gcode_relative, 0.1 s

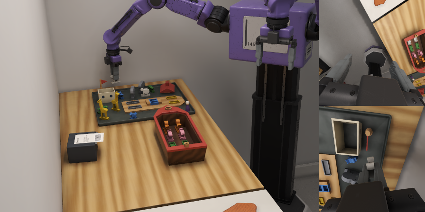R 181 -771 924, 0 -1 -100, -53 -85 1, 15. L 585 174 1246, 0 0 -100, 0 -100 0, 94. Base. Camera 1987 564 1739, -79 -47 -41, -49 87 -4

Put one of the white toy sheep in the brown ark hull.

T1 G91 G1 X17.6 Y22.5 Z5.9 A0.0 B-0.1 C-4.3 S0.1
